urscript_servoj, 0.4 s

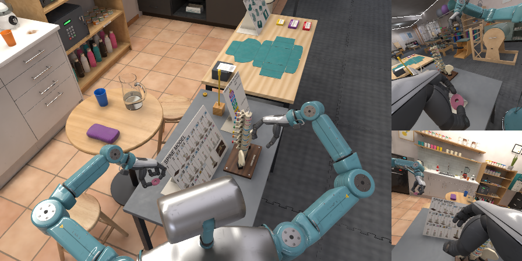R joints 113 71 -74 89 127 -79 -3, 493 -308 1120, -21 43 -88, 81 57 9, 48, tips 15 15 125, 24 78 126, 6 78 125. L joints 111 50 -93 99 130 -63 -13, 472 124 1001, -39 -20 -90, -45 89 0, 20, tips 17 -22 107, 17 -70 108, 6 -45 63. Torso joints 219. Base. Camera -241 72 1988, 69 -11 -71, -20 -98 -4
servoj([1.9780, 1.2428, -1.2961, 1.5542, 2.2197, -1.3826, -0.0450]) # right
rq_move(127) # right
set_thumb([0.015, 0.015, 0.125]) # right
set_index([0.024, 0.078, 0.126]) # right
set_middle([0.006, 0.078, 0.125]) # right
servoj([1.9381, 0.8680, -1.6150, 1.7198, 2.2605, -1.1005, -0.2226]) # left
rq_move(201) # left
set_thumb([0.017, -0.022, 0.107]) # left
set_index([0.017, -0.070, 0.108]) # left
set_middle([0.006, -0.045, 0.063]) # left
set_torso([0.219])
set_base([0.000, 0.000, 0.0000])

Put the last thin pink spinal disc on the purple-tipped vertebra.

servoj([1.9779, 1.2375, -1.2973, 1.5526, 2.2169, -1.3801, -0.0424]) # right
rq_move(128) # right
servoj([1.9350, 0.8681, -1.6148, 1.7132, 2.2625, -1.1031, -0.2291]) # left
rq_move(242) # left
set_thumb([0.016, -0.025, 0.105]) # left
set_index([0.018, -0.065, 0.106]) # left
set_base([-0.051, -0.080, 0.1121])
